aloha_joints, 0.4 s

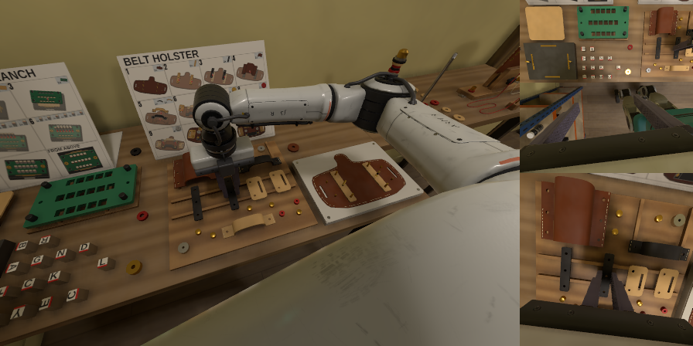R joints 77 27 -84 101 -101 93 81, 434 -84 24, 0 0 -100, -14 -99 0, 21. L joints 142 68 -100 117 127 -114 56, 300 309 314, 0 0 -100, 0 -100 0, 128. Torso joints 369. Base. Head -25 52. Camera 138 -32 473, 56 -26 -79, -43 -90 0
[2.485, 1.191, -1.750, 2.049, 2.209, -1.993, 0.970, 1.00, 1.343, 0.473, -1.459, 1.763, -1.766, 1.618, 1.415, 0.16, 0.369, 0.000, 0.000, 0.000, -0.443, 0.905]

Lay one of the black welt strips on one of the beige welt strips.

[2.485, 1.189, -1.750, 2.050, 2.210, -1.992, 0.972, 1.00, 1.414, 0.525, -1.404, 1.823, -1.679, 1.690, 1.421, 0.00, 0.370, 0.000, 0.000, 0.000, -0.441, 0.904]
